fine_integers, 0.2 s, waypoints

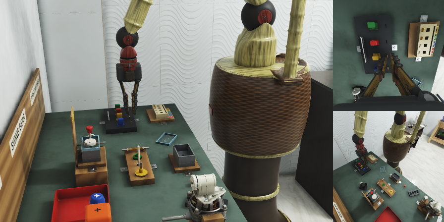R 530 21 68, 0 -1 -100, -100 -7 0, 13. Camera 558 1353 605, -12 -92 -38, -99 13 0
53006,2107,6761,22914,-21384,46,1294

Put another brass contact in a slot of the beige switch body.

53329,2270,4585,22972,-21449,62,1300
